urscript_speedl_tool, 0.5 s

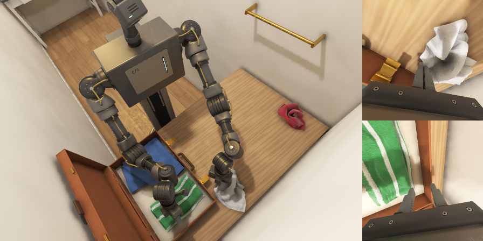R -165 1007 44, 10 90 -43, 67 -38 -64, 40. L 49 1098 213, -9 96 -25, 91 -2 -40, 2. Base. Camera 1927, -12 87 48, 99 14 0

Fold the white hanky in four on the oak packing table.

speedl(in_tool([0.000, 0.000, 0.000, 0.00, 0.00, 0.00]), a=5) # right
rq_move(161) # right
speedl(in_tool([0.070, -0.045, -0.074, -0.14, -0.23, 0.12]), a=5) # left
rq_move(255) # left
set_base([0.000, 0.000, 0.000])
